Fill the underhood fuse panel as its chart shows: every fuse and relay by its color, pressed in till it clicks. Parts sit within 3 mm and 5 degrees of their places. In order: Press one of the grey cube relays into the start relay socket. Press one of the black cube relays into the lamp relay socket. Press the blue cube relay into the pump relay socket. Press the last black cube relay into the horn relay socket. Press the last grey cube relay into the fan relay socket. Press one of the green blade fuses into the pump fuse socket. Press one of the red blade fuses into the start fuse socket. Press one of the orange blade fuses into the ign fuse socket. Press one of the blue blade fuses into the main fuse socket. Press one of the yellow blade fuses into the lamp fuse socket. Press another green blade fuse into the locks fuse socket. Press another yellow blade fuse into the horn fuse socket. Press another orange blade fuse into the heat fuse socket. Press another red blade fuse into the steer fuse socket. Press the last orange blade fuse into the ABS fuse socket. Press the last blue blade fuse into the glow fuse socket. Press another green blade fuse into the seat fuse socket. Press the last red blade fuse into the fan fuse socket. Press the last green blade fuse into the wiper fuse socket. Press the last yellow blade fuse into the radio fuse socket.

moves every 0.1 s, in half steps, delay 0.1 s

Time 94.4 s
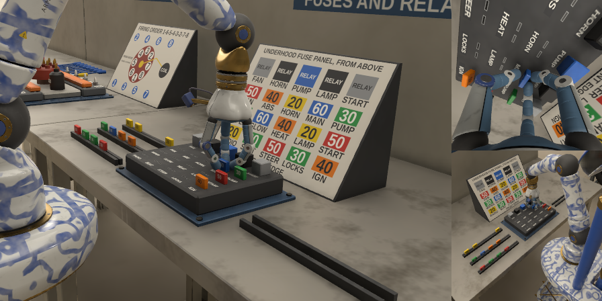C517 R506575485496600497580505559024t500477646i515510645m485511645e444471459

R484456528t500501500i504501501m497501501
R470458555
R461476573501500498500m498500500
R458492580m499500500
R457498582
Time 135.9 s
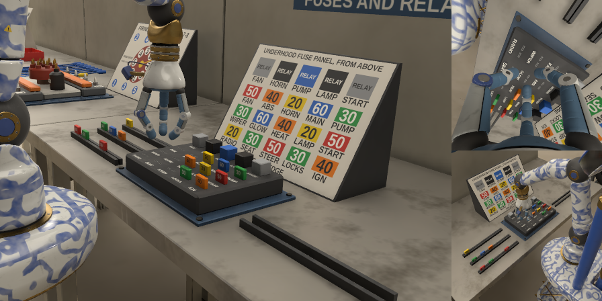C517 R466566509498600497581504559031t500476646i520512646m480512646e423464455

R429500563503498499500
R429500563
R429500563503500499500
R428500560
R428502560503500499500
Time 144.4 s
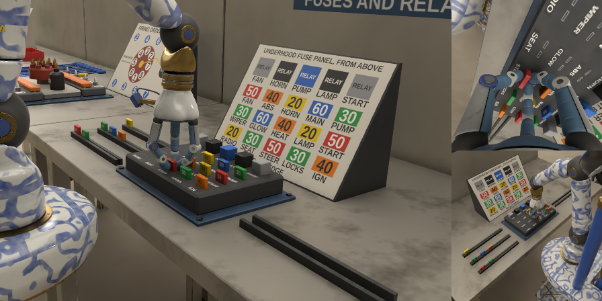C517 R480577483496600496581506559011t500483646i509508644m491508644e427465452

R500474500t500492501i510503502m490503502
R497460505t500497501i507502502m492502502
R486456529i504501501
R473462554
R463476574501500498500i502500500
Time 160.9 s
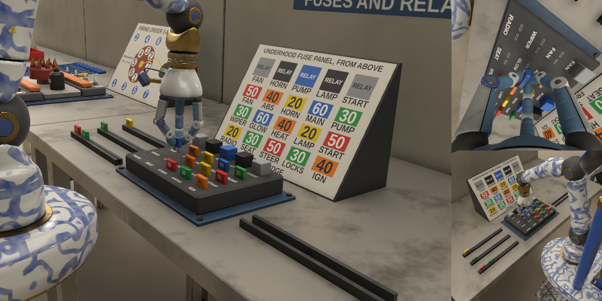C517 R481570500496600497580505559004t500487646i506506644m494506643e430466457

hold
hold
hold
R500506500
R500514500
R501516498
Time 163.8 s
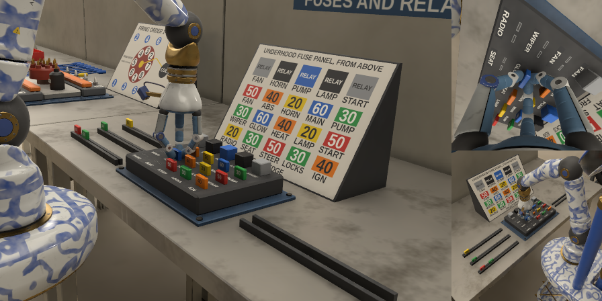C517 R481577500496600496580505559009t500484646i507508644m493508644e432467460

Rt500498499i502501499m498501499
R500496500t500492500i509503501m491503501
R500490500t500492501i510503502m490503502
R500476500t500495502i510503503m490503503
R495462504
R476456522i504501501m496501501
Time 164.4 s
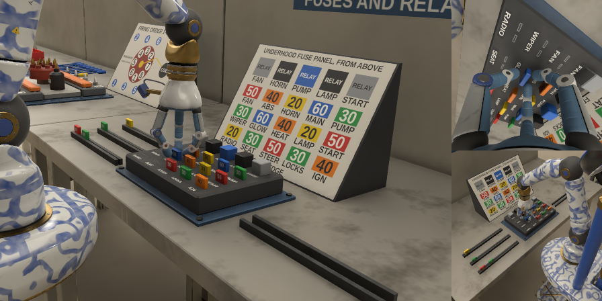C517 R481573500496600496581505559027t500477646i517511646m483511645e430466458

R455460542
R439476558501500498500
R429492566
R427500569
R427500569
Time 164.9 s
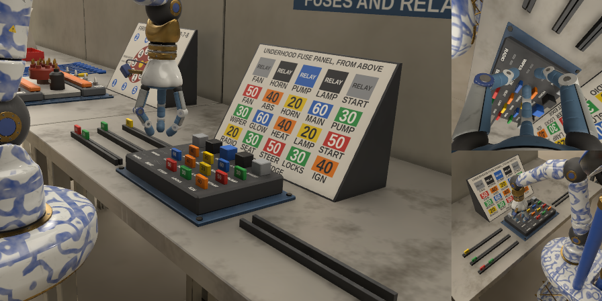C517 R466566514497600497581504559030t500477647i520512646m480512646e425465459

R427500569503498499500
R426500568
R426500568503500499500
R427500569
R428500568503500499500
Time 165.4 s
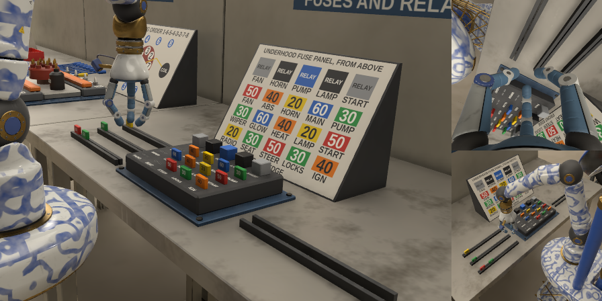C517 R446566532498600497580503560030t500477647i520512646m480512646e424467466

R428500568
R427500566
R426502568503500499500
R427508569
R432514565
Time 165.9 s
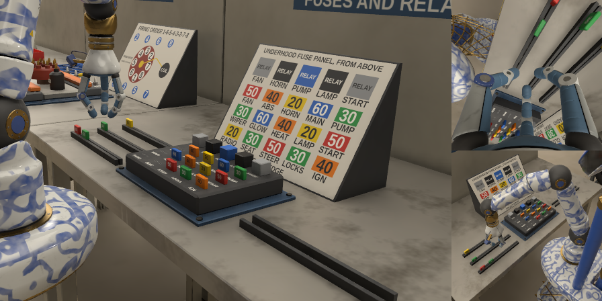C517 R427567550499600498580502560030t500477647i520512646m480512646e422471479

R448526549503498499500
R466532530
R484528513503500499500
R497520505
R500512500
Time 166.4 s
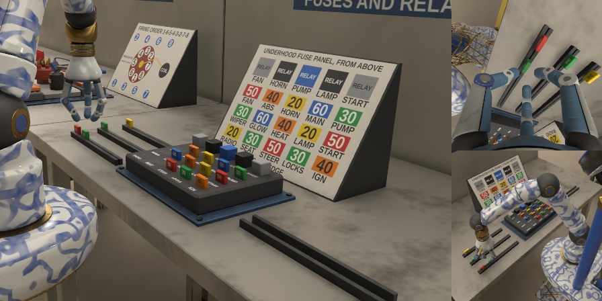C517 R416574560500600499580501560030t500477647i520512646m480512646e421476487

hold
hold
hold
hold
R500512500
R500522500
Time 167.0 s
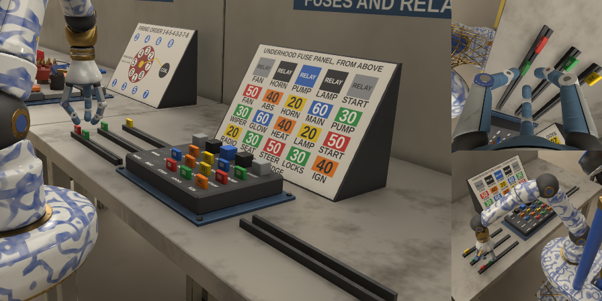C517 R416576560500600500580501560030t500477647i520512646m480512646e421476487

R500532500
R500534500501500498500t500504499i498499500m501499500
R501530498t500509499i493496500m506496500
R501522498t500512500i490494501m509495501
R501512498t500507500i490495500m510495500
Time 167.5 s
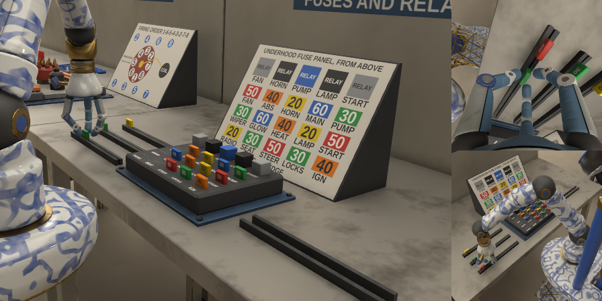C517 R416583560500600500580500560018t500485646i515509647m484509647e421478490

R500504500t500504500i495497500m504498500
R500502500t500504498i496497497m504497497
Rt500510494i489492492m510492493
Rt500516491i483488487m516488488
Rt500516491i484488488m516488489
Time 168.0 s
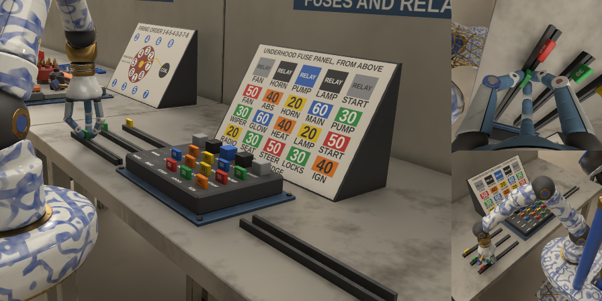C517 R416584560500600500580500560006t500487646i507507644m492507644e421478491

Rt500517490i489488491m511489491
Ri490488492m510489492
R500498500i490487492m510488492
R500488500t500516491i491487492m509488492
R501474498
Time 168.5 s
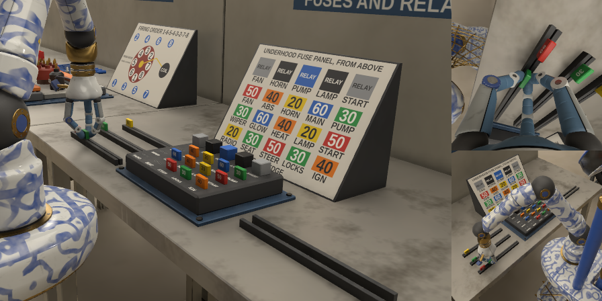C517 R416583560500600500580500560005t500487646i506506644m493506644e421478490

R503452495i492486492m509487492
R511436488
R528432466499500502500
R548436443t500517490i493486492m508487492
R563454424
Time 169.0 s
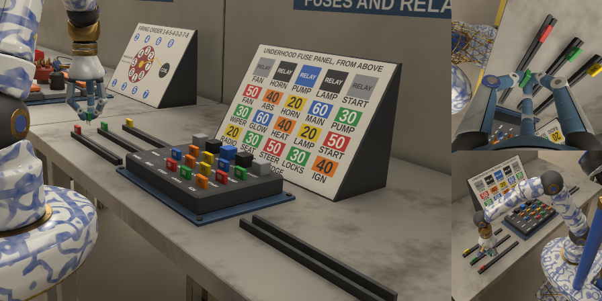C517 R424567551500600501580500560005t500487646i506506644m493506644e421471478

R568474416496500502500t500518490i493485492m507487493
R572490414
R573498412i494485493m506487493
R575500410497500501500
R573500412496500502500
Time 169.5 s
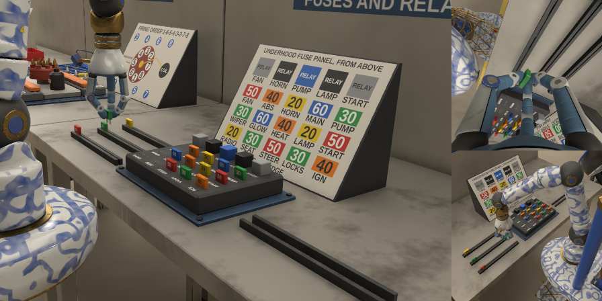C517 R441564530498600500580501560005t500487646i506506644m493506644e420465461

R573500412t500519489i495485493m505486493
R573500412
R575500410497500501500i496485493m504486494
R573502412
R570506417496500502500
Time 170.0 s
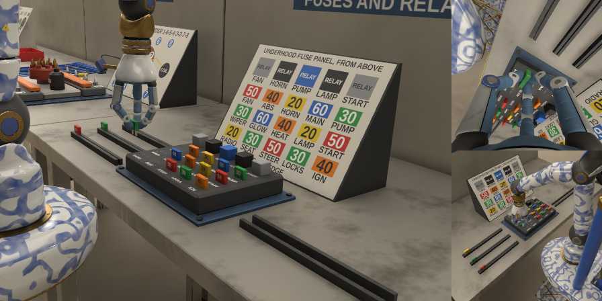C517 R463565505497600499580503560005t500486646i506506644m492505644e419463451

R563510424
R549518444i497485494
R532524463496500499500
R515522481
R506516494
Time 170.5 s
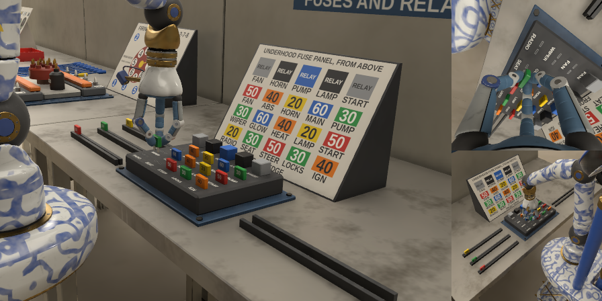C517 R472569494496600496580506560005t500486646i506505644m492505644e422464451

R501508498
R500504500
hold
hold
Rt500520488m503486494
hold
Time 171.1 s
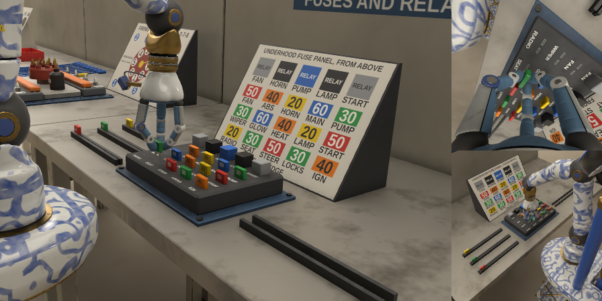C517 R472570494496600496580505560005t500486646i506505644m492505644e422464451

hold
R500508500503500499500
R501514498
R501514498503502499500
R500512500
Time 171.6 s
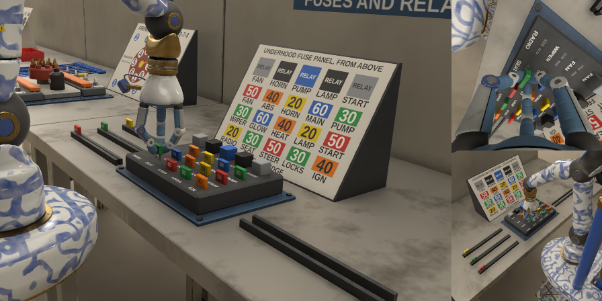C517 R472573494496600498581504559005t500486646i506505644m492505644e423464452

R500512500500500500500
R500514500
hold
hold
hold
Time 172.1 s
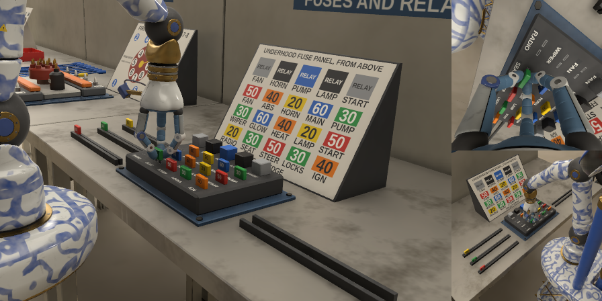C517 R472575494497600498580504559005t500486646i506505644m492505644e424464453

R500510500t500528480i490482489m511483489
R500518500t500530479i489481488m512482488
R500522500t500528481i489480487m512481488
R500524500
R500522500t500523486i478485480m522486481
R500512500
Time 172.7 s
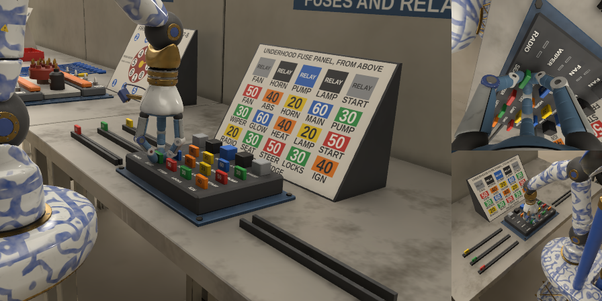C517 R472577494496600498580504559004t500487645i506506644m493506643e425464454

R500506500
R502498501
hold
R502498501i479484481m521485482
hold
hold
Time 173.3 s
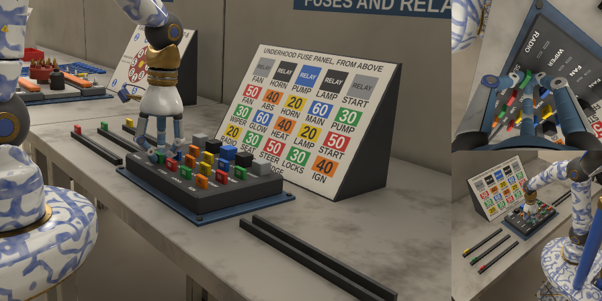C517 R472577494496600498580504559003t500488645i505506643m494506643e425464454

Rt500512494i489491492m511492492
R502500501t500501500i499500500m501500500
Rt500499500i501500500m499500500
Rt500499500i501501500m499501500
Rt500499499i501501499m499501499
Rt500498499i502501499m498501499
R500498500t500493500i509504501m492503501
R500490500t500491501i511504503m490503503
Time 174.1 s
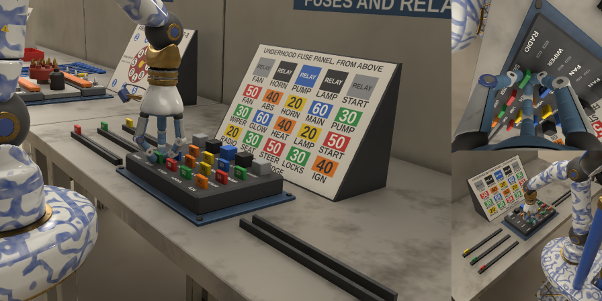C517 R472577494496600498580504559010t500483645i508508643m491508643e425464454

R500474500t500494501i510503503m491503503
R495460504t500498501i506501502m494502502
R479458524i504501501
R461462548
R445476567500500500500
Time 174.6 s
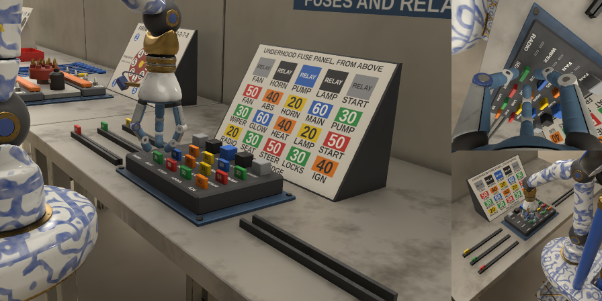C517 R469569497497600498580504559029t500476646i519512646m481511646e420463451

R437490576
R435500579
R437500580503500499500
R435500579
R434500581503500499500
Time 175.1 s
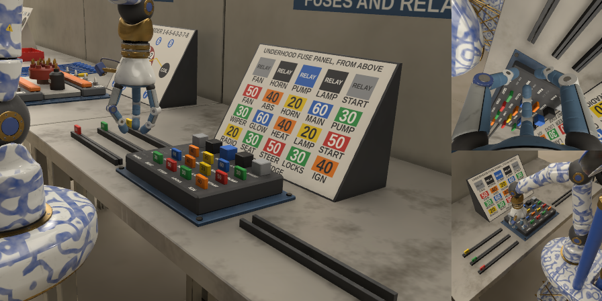C517 R453566518498600498580503559030t500476646i520512646m481512646e420464457

R434502581
R435502579
R435500579503500499500
R437500580
R437500580
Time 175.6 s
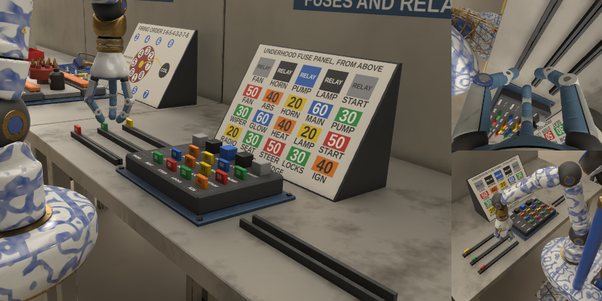C517 R433566541499600499580502559030t500476646i520512646m481512646e422468470

R435500579
R435500579501498498500e486526560
R434502581
R435508579503500499500
R440516575
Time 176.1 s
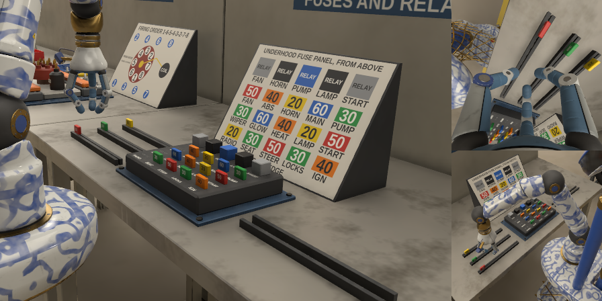C517 R415567562499600498580502560030t500476646i520512646m481512646e419476487

R455526556503500499500
R471534536
R486530517
R497522505503500499500
hold
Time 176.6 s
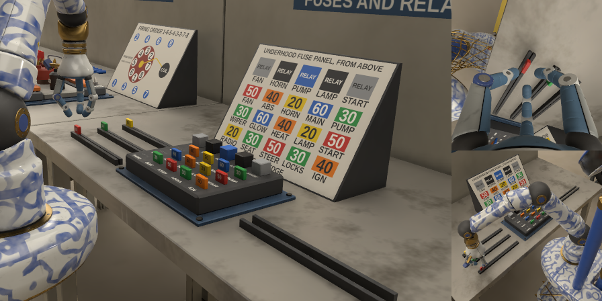C517 R408574571500600499580501560030t500476646i520512646m481512646e417482496

R501504498
hold
hold
hold
R500510500
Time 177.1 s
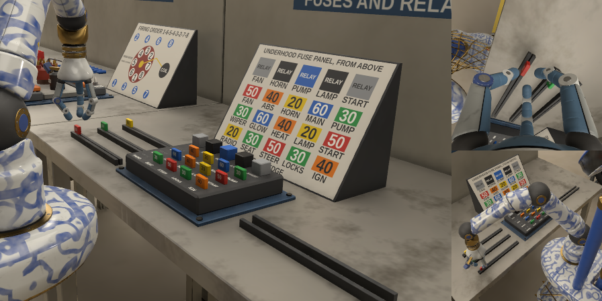C517 R408575571500600500580500560030t500476646i520512646m481512646e417482496

R500522500
R500532500
R501534498t500503500i498499500m501499500
R501530498t500508500i493496500m506496500
R500524500t500512500i490494500m509494500
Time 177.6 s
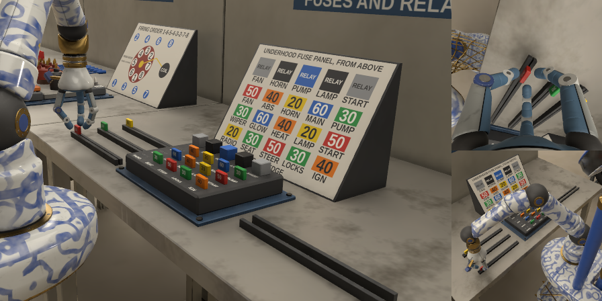C517 R408583571500600500580500560022t500482647i517510647m483510646e417484498

R500514500t500510500i491494500m509495500
R500506500t500504498i494496497m505497498
Rt500509494i489493492m511493492
Rt500515490i482489486m517489487
Rt500516491i485489489m515489489
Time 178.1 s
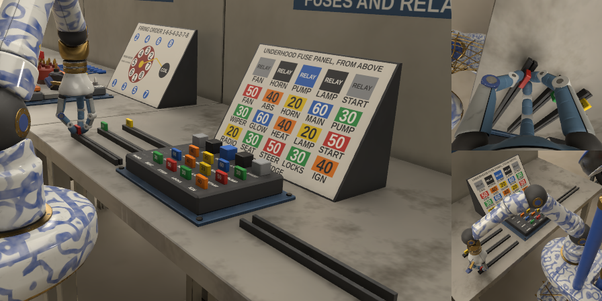C517 R408584571500600500580500560005t500487645i506506642m494506643e417485499

Rt500516491i490490493m510490493
Rt500516491i491489494m509489493
Ri492489494
R500498500m509488493
R500488500
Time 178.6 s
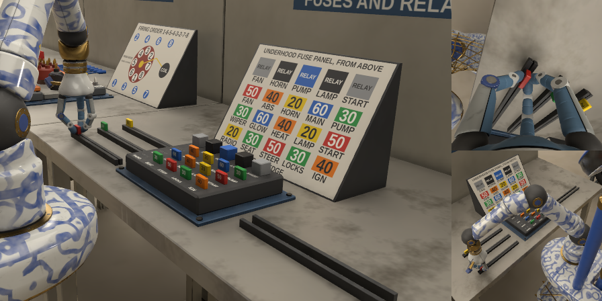C517 R408584571500600500580500560004t500487645i506506643m493506643e417485499

R501474498
R503452495i493488493m508487492
R511436491
R532430478
R553434461
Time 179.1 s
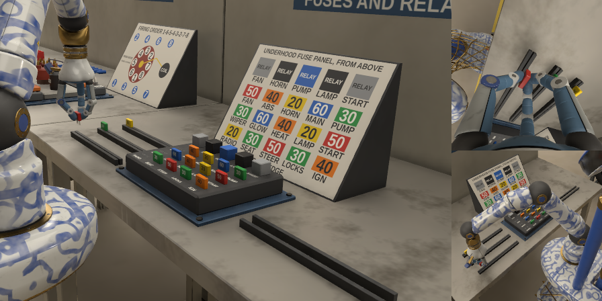C517 R411571569500600500580500560004t500486646i506506643m493506643e418479493

R569450447497500501500i494488494m507487493
R578470441
R583486440496500502500
R584494439
R587498438t500517490i495487494m506486493
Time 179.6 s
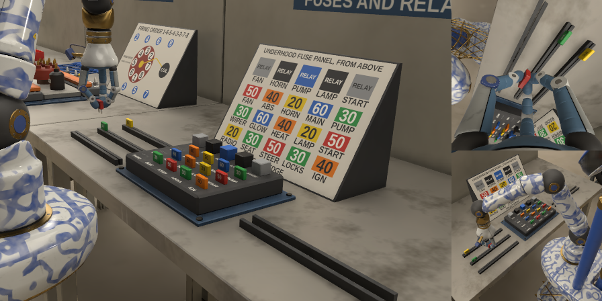C517 R432564554499600499580501560004t500486646i506505643m493505643e423472479

R586500437497500501500
R584500439t500518490i496487494m505486493
R584500439497500501500
R584500439i497488495m504487494
R584500439499500502500
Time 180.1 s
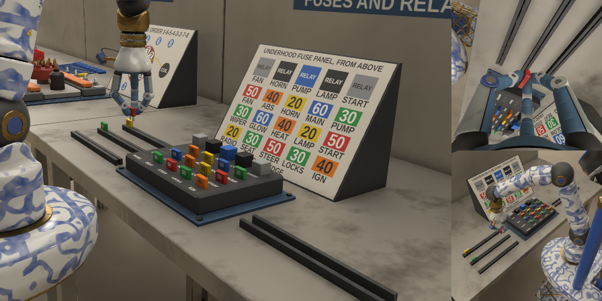C517 R457564536498600498580503560004t500486646i506505643m493505643e427468469

R584500439
R584500439497500501500i498487495m504486494
R582504439
R576510445497500501500
R557520459
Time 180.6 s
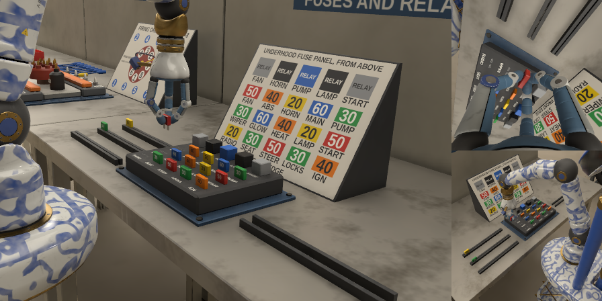C517 R477565521496600497580505560004t500486646i506505643m493505643e432468465

R536528476
R517524489
R505516496
Rt500519489i499487496m503486494
R498504499
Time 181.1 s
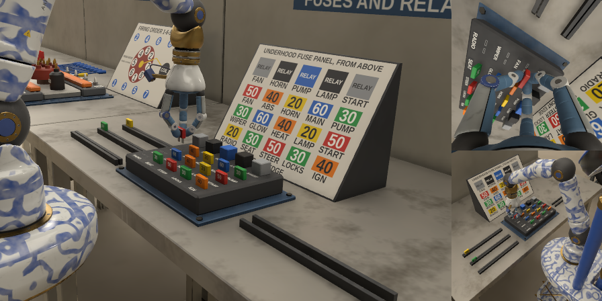C517 R482570518496600497580505560004t500486646i506505643m493505643e435470466

hold
R500500500
hold
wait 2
R500508500502500501500
R503516499504500501500
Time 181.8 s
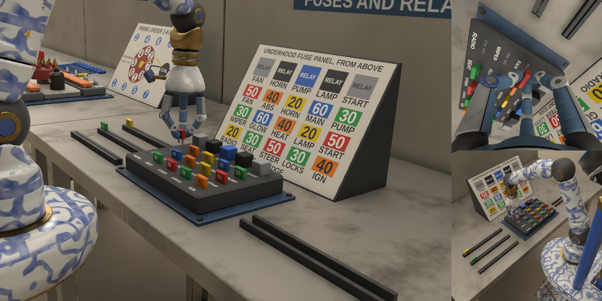C517 R482571518496600497580505560005t500486646i507505643m493505643e436470466

R503516499t500520488m503487495
R500514500
R500514500
R500512500
hold
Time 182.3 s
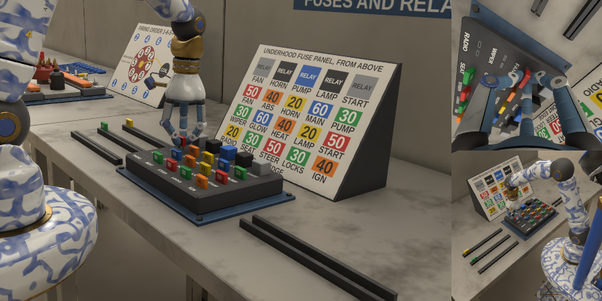C517 R482575518496600499580504560005t500486646i507505643m493505643e437470467

R500504500
R500504500
hold
R500504500t500526483i495486493m507485492
R500510500t500529480i490483490m511482488
R500518500t500528481i489482489m512482487
R500522500t500527482i490482489m512481487
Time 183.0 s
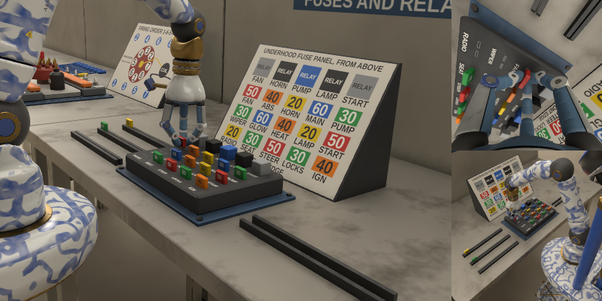C517 R482576518496600499580504560004t500487645i506505643m493505643e437470468

R500524500m511481488
R500522500t500523487i479486482m521486482
R500514500
R502506501
R502500501
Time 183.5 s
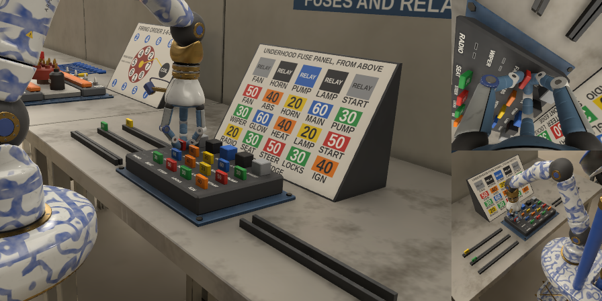C517 R482577518496600499580504560003t500487644i505506643m494506643e438471468

R502498501
hold
hold
R502500501t500512494i489492492m511492492
Rt500500499i499500500m501500500
R502502501t500499500i501500500m499500500
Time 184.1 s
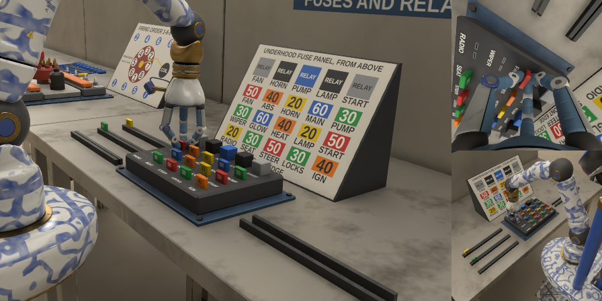C517 R482577518496600499580504560006t500485645i506506643m493506643e437471468

Rt500499500i501501500m499501500
Rt500499500i502501500m499501500
Rt500498500i502501500m498501500
R500498500t500492500i509504501m492503501
R500492500t500490501i510504502m490504502
R500476500i510503502m491504502
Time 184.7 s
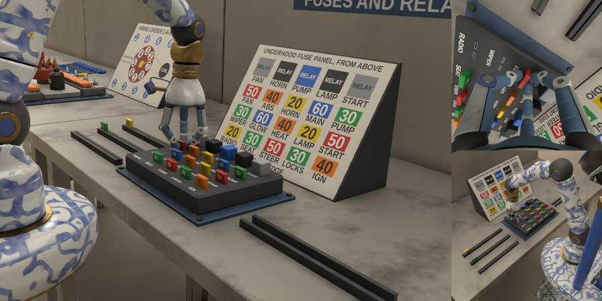C517 R482576518496600499580504560021t500478646i513510644m487509644e437471468

R495460504t500498501i506502502m494502502
R479454524
R460460545t500502500i502501501m498500501
R443476563t500501500
R436490570501500498500
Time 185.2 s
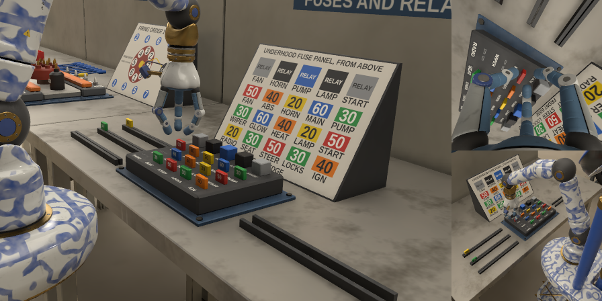C517 R476567524496600499580504560030t500476646i519512646m481511646e433469467

R434498574m499501500
R434500574
R433500575
R433500575501500498500
R434500574
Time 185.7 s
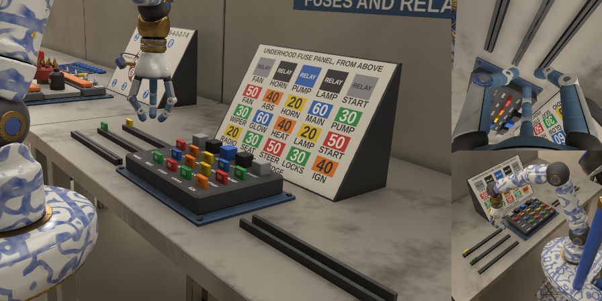C517 R456566546498600499580503560031t500476646i520512646m480512646e430472477

R432500573
R432500573
R434500574503500499500
R434500574
R434502574501500498500
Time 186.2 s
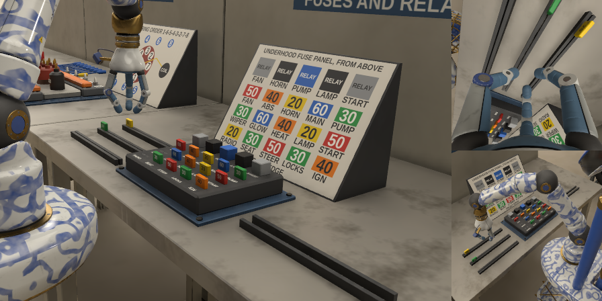C517 R440566564498600499580502560031t500476646i520512646m480512646e427479490

R434508574
R436516570
R450526553503500499500
R469532532
R487528516
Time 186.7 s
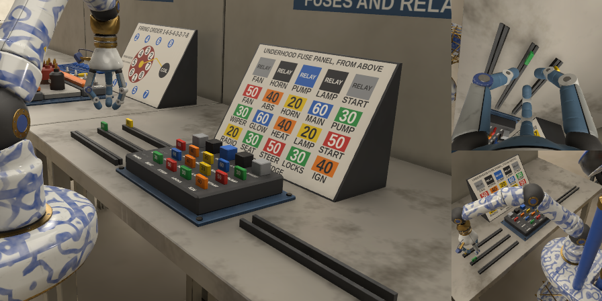C517 R424572581499600499580501559031t500476646i520512646m480512646e422489503

R497520505503500499500
R500512500
R500504500
hold
R500500500
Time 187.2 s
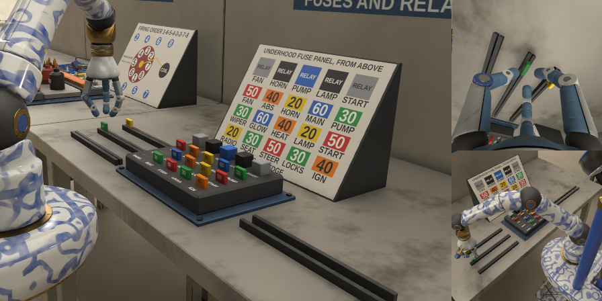C517 R423575582500600500580500559031t500476646i520512646m480512646e422490504

hold
hold
R500510500
R500522500
R500532500
R501534498t500502500i498498500m502499500
